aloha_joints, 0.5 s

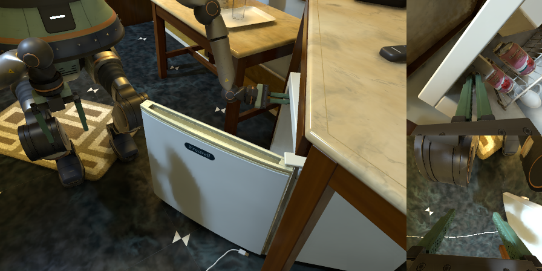R joints 19 19 -54 122 29 -115 65, 274 -78 193, 0 0 -100, 0 100 0, 80. L joints 34 48 -101 47 -33 -72 -64, 447 636 152, 67 74 1, 53 -47 -71, 6. Torso joints 15. Camera 941 -74 702, -62 41 -67, 53 85 2
[0.595, 0.839, -1.760, 0.814, -0.571, -1.256, -1.109, 0.07, 0.328, 0.333, -0.934, 2.133, 0.512, -2.013, 1.130, 1.00, 0.015]

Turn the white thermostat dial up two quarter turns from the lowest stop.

[0.598, 0.834, -1.758, 0.813, -0.570, -1.255, -1.115, 0.20, 0.328, 0.333, -0.934, 2.133, 0.512, -2.013, 1.130, 1.00, 0.015]
